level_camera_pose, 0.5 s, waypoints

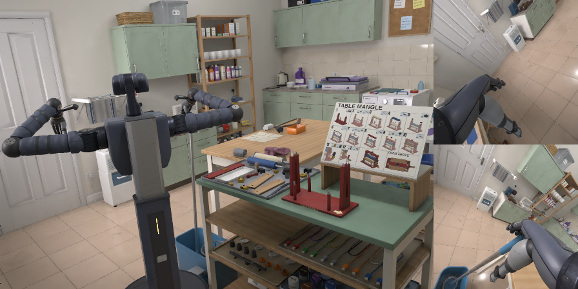R -237 407 2240, -14 97 20, -35 -23 91, 96, tips 15 -12 123, 21 106 124, 4 106 125, -12 107 122, -28 105 102. L -889 400 1906, -1 100 0, 38 0 -92, 96, tips 15 12 123, 21 -106 124, 4 -106 125, -13 -107 122, -28 -104 102. Base. Camera 701, -2 26 97, 100 8 0
R441602810486597520465477591096t500500500i500500500m500500500r500500500l500500500 L278600726499600500538500408096t500500500i500500500m500500500r500500500l500500500 B500500500

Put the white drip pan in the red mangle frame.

R441602810487597521465476590096l500498501 L278600726500600500538500408096 B500500487
